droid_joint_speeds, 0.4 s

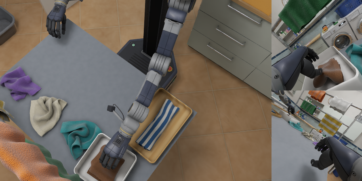R joints 82 101 -143 117 -90 -35 173, 430 -259 81, 50 30 -82, 75 33 58, 41, tips 15 19 124, 21 75 125, 4 75 125, -12 75 122, -27 77 110. L joints 15 48 2 59 -164 41 162, 757 341 107, 50 3 -87, -86 -6 -50, 35, tips 15 -22 124, 21 -72 125, 4 -71 125, -12 -72 122, -27 -74 109. Torso joints 542. Base. Camera 766 494 1099, -30 -23 -93, -61 79 0

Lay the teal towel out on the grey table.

[0.00, 0.00, 0.00, 0.00, 0.00, 0.00, 0.00, 0.58, 0.000, 0.000, 0.000, 0.000, 0.000, 0.000, 0.000, 0.000, 0.000, 0.000, 0.000, 0.000, 0.000, 0.000, 0.000, 0.11, 0.14, -0.21, 0.13, -0.01, 0.23, 0.21, 0.65, 0.000, 0.000, 0.000, 0.000, 0.000, 0.000, 0.000, 0.000, 0.000, 0.000, 0.000, 0.000, 0.000, 0.000, 0.000, 0.000, 0.000, 0.000, 0.000]
